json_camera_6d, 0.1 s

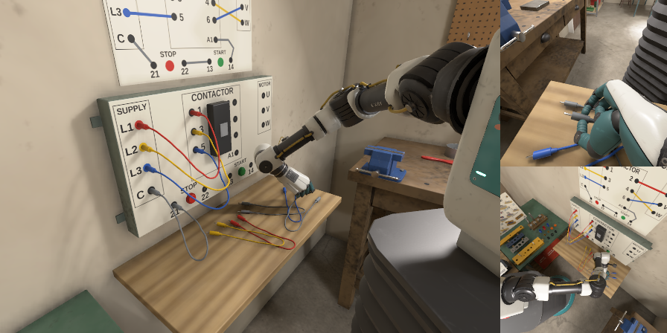R 202 93 1017, 33 56 76, 76 32 -56, 1, tips 17 34 107, 19 56 108, 6 45 63, -11 43 55, -22 42 51. Base. Camera 549, -2 -91 -41
{"arm": {"position": [0.202, 0.093, 1.017], "rotation": [0.559, -0.767, 0.317, 0.761, 0.321, -0.564], "gripper": 0.001, "thumb": [0.017, 0.034, 0.107], "index": [0.019, 0.056, 0.108], "middle": [0.006, 0.045, 0.063], "ring": [-0.011, 0.043, 0.055], "little": [-0.022, 0.042, 0.051]}, "base": [0.000, 0.000, 0.000]}

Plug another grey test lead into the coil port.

{"arm": {"position": [0.175, 0.103, 1.008], "rotation": [0.487, -0.795, 0.361, 0.847, 0.331, -0.415], "gripper": 0.000, "thumb": [0.018, 0.042, 0.103], "index": [0.020, 0.048, 0.104], "middle": [0.006, 0.045, 0.063], "ring": [-0.011, 0.043, 0.055], "little": [-0.022, 0.042, 0.050]}, "base": [0.000, 0.000, 0.000]}
